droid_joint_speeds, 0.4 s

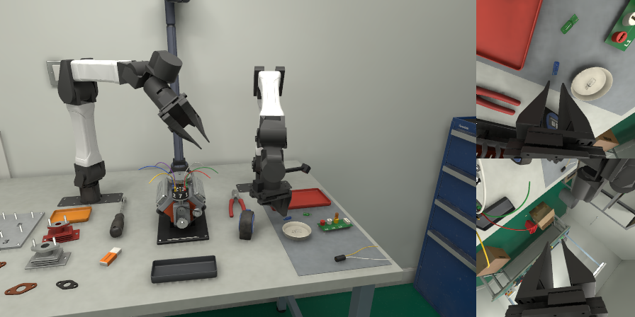R joints 52 1 87 34 103 52, 352 61 277, 69 50 -52, -13 79 59, 22. L joints 11 2 122 56 91 -64, 312 292 37, 1 1 -100, 97 26 2, 21. Camera 1141 9 532, -92 17 -35, 18 98 0

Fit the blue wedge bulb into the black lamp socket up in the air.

[0.00, 0.00, 0.00, 0.00, 0.00, 0.00, 0.70, -0.02, 0.01, 0.17, -0.16, 0.02, 0.01, 0.71]
